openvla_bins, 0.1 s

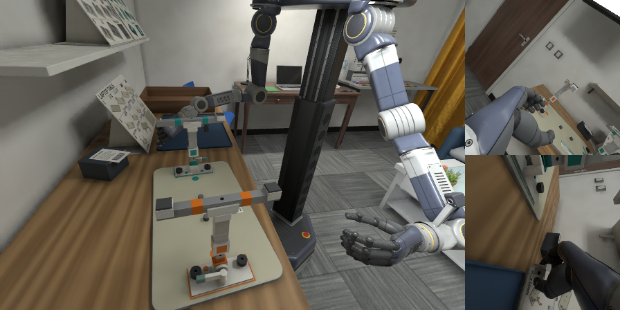R -318 -62 939, -76 47 44, -19 49 -85, 11, tips 15 28 124, 17 64 125, 7 45 63, -10 43 56, -22 42 51. L 267 160 477, -86 -23 45, 50 -36 78, 51, tips 15 -14 124, 21 -80 126, 4 -80 126, -12 -80 122, -27 -82 109. Base. Camera 1298, 5 -86 -51

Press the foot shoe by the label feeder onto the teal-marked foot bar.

130 124 134 128 140 135 0 128 128 128 128 128 128 128 128 128 128 128 128 128 128 128 128 128 128 128 128 128 135 128 128 128 128 128 128 128 128 128 128 128 128 128 128 128 128 128 128
